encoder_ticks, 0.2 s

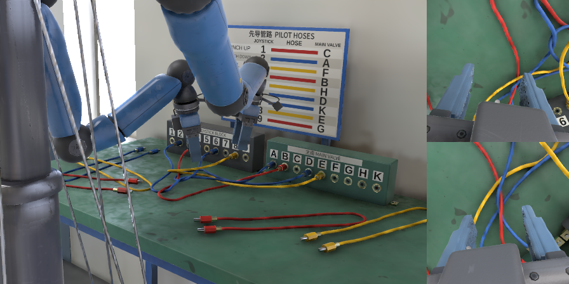R joints -21 45 58 10 -107 -116, 609 27 141, -14 12 -98, 65 76 0, 60. L joints -25 5 121 -4 -113 160, 444 62 141, 22 -3 -97, 66 74 13, 60. Torso joints 747. Base. Camera -523 -749 495, 77 59 -25, 62 -79 2
1808,2558,2702,2157,827,729,60,1760,2104,3424,1997,757,3873,60,747,0,0,2048

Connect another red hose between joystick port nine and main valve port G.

1809,2555,2709,2158,824,730,60,1758,2103,3426,1996,756,3874,60,747,-23,-39,2049
